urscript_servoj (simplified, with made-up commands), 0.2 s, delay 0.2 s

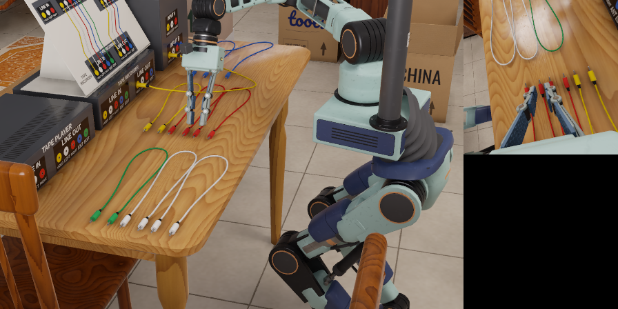R joints 41 83 98 121 -71 70 -22, 383 248 807, -9 41 -91, 98 21 0, 21. Torso joints 214. Base. Camera -494 1634 1571, 43 -77 -47, -88 -48 -1
servoj([0.7100, 1.4434, 1.7055, 2.1175, -1.2314, 1.2155, -0.3894])
rq_move(216)
set_torso([0.214])
set_base([0.000, 0.000, 0.0000])

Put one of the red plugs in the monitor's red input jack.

servoj([0.7176, 1.4760, 1.6532, 2.1386, -1.2869, 1.1852, -0.3882])
set_base([0.000, 0.000, 0.0001])
